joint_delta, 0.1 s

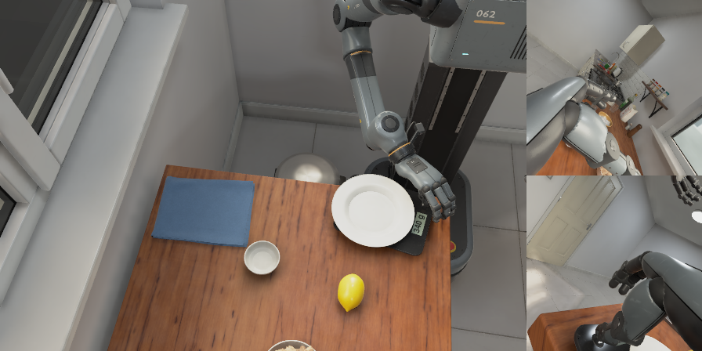R joints -38 26 -21 119 -85 20 90, 360 -76 56, 45 38 -81, 62 52 59, 56, tips 16 11 123, 27 83 125, 6 83 124, -16 83 121. L joints 27 36 -9 121 -133 47 -89, 561 5 438, 28 -95 -13, -96 -28 -2, 96, tips 17 13 122, 29 -106 124, 6 -107 125, -18 -107 121. Torso joints 751. Camera 987 -324 1167, -50 -14 -85, -17 98 -6

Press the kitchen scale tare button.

R502489498485511503478501t500500500i500500500m500500500r500500500 L501500499497501499499500
